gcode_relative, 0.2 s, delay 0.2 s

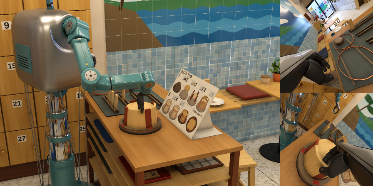R 227 -503 132, -2 -3 -100, 54 84 -3, 19, tips 15 30 125, 21 63 126, 4 63 126. L 450 266 176, 0 0 -100, -99 15 0, 20, tips 15 -29 125, 21 -64 126, 4 -64 125. Base. Camera -1007 -1823 864, 64 69 -33, 73 -68 -1

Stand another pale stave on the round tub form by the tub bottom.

T1 G91 G1 X0.3 Y0.4 Z15.0 A0.0 B0.0 C-0.3 S19.6
